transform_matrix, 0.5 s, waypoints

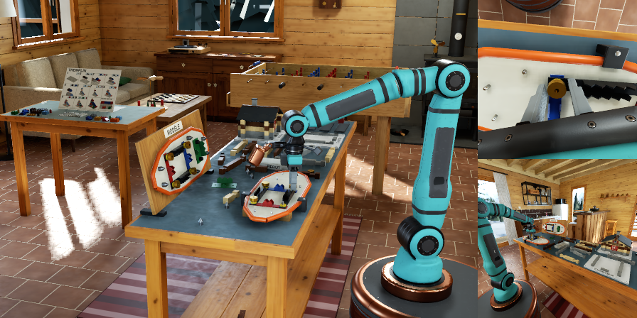R 547 -9 61, 0 0 -100, 10 100 0, 34. Base. Camera 965 1904 735, -11 -95 -28, -99 12 0
matrix: -0.995 0.099 -0.001 0.547 0.099 0.995 -0.004 -0.009 0.001 -0.004 -1.000 0.061; gripper: 0.034
base: 0.000 0.000 0.000

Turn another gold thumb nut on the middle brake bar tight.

matrix: -0.383 -0.924 0.006 0.547 -0.924 0.383 -0.004 -0.009 0.002 -0.007 -1.000 0.061
